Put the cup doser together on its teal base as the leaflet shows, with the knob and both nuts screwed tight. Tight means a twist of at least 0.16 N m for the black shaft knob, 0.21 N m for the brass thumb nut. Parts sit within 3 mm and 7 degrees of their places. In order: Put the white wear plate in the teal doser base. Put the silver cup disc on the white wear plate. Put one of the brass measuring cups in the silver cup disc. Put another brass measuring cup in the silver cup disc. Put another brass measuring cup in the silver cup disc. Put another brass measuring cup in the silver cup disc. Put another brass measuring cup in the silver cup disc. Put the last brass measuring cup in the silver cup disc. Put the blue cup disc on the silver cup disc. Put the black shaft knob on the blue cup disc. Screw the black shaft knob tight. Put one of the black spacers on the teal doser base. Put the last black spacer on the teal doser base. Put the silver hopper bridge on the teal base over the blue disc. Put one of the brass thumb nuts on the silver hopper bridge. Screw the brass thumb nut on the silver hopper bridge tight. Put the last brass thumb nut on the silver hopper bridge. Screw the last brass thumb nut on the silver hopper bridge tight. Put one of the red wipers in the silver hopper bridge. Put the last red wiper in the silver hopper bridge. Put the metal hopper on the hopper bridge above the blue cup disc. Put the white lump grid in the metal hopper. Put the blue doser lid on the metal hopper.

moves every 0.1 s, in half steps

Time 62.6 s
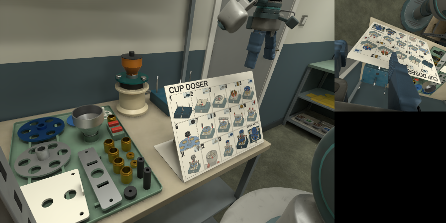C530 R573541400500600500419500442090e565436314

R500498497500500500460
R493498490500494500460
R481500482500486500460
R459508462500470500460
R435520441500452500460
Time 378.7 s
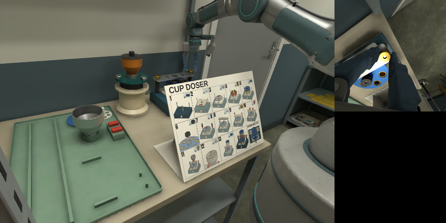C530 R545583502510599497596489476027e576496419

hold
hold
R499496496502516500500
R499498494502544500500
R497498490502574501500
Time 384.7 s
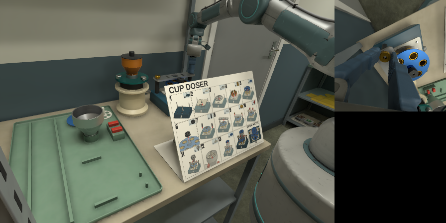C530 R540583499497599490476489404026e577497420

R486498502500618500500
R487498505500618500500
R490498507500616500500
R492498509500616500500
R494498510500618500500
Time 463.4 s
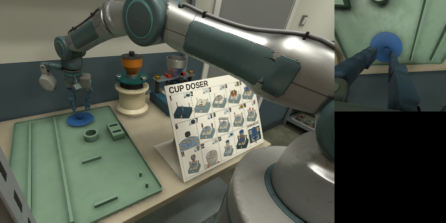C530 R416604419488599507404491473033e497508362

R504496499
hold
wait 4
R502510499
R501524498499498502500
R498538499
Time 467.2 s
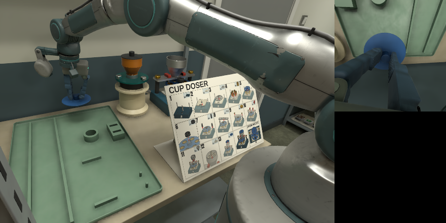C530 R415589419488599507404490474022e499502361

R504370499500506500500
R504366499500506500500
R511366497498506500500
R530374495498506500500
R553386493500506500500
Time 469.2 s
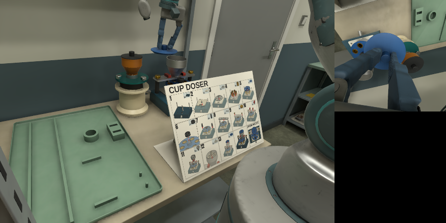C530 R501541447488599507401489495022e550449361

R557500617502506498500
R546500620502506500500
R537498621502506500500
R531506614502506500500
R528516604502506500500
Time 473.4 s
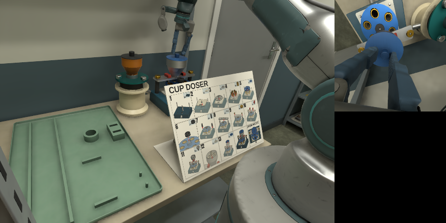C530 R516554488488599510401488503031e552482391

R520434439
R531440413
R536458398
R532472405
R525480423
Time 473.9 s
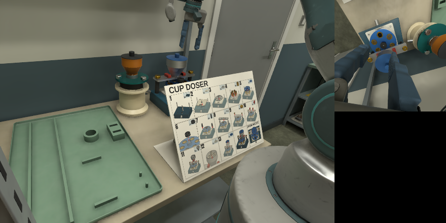C530 R524542464488599511401488503050e559453369

R516486447
R511490468
R505494484
hold
hold
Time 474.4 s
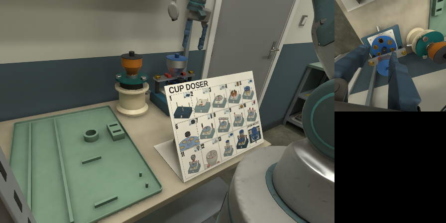C530 R526541460488599510401488503050e560450366

hold
hold
hold
hold
R500498498
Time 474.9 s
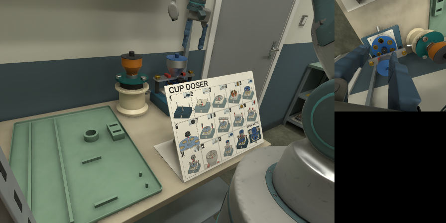C530 R526542460488599510401488503050e560450366

hold
hold
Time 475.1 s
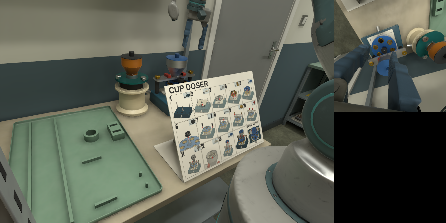C530 R526542460488599510401488503050e560450366

hold
hold
hold
hold
hold
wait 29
done
